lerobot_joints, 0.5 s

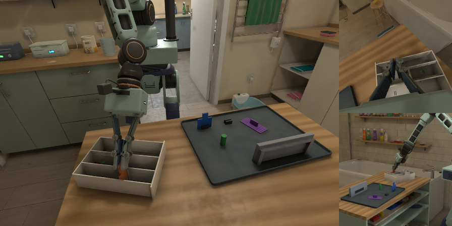R joints 14 48 22 106 54 -24 126, 683 4 893, 64 -10 -76, -16 -99 0, 5. Torso joints 399. Base. Camera 984 144 1232, -83 -3 -55, -1 100 -5
{"j1.pos": 13.5, "j2.pos": 48.3, "j3.pos": 22.1, "j4.pos": 106.3, "j5.pos": 54.3, "j6.pos": -24.1, "j7.pos": 125.6, "grip.pos": 3, "t1.pos": 399.3, "forward.pos": 0.0, "left.pos": 0.0, "turn_left.pos": 0.0}

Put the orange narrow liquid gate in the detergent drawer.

{"j1.pos": 14.1, "j2.pos": 50.2, "j3.pos": 22.9, "j4.pos": 106.0, "j5.pos": 52.0, "j6.pos": -25.4, "j7.pos": 127.0, "grip.pos": 0, "t1.pos": 399.3, "forward.pos": 0.0, "left.pos": 0.0, "turn_left.pos": 0.0}
